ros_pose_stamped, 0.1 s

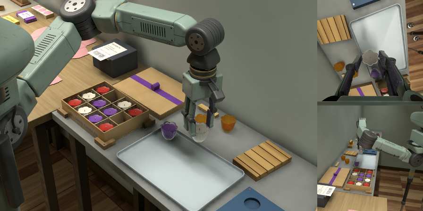R 546 -371 133, 0 -1 -100, -81 59 -1, 45. Base. Camera -365 -751 877, 72 39 -58, 48 -88 0
pose: {position: {x: 0.5460, y: -0.3706, z: 0.1326}, orientation: {x: 0.455, y: -0.890, z: 0.004, w: 0.001}}
gripper: {position: 0.0452}
base: {forward: 0.0000, left: 0.0000, turn_left: 0.000}

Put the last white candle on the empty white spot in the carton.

pose: {position: {x: 0.5512, y: -0.3122, z: 0.1337}, orientation: {x: 0.509, y: -0.861, z: 0.000, w: 0.000}}
gripper: {position: 0.0434}
